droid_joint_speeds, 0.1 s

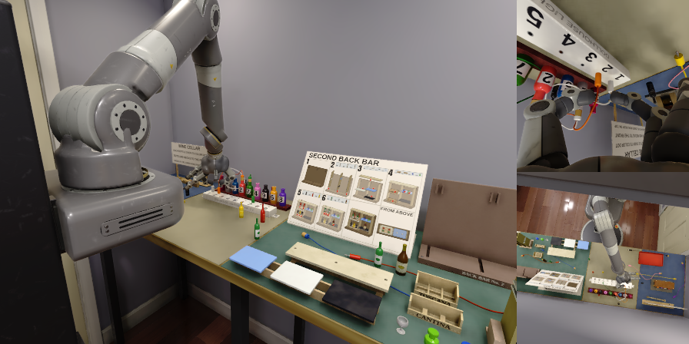R joints -18 45 14 108 -52 -4 -58, 605 372 939, 35 41 -84, -75 66 1, 23, tips 0 -24 158, 30 124 157, 0 22 160, -30 125 157. Torso joints 861. Base. Camera -106 -501 1275, 73 64 -25, 66 -75 1

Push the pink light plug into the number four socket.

[0.86, 0.27, 1.19, -0.15, -0.37, 1.16, -0.85, 0.85, 0.000, 0.000, 0.000, 0.000, 0.000, 0.000, 0.000, 0.000, 0.000, 0.000, 0.000, 0.000, 0.000, 0.000, 0.000, 0.00]
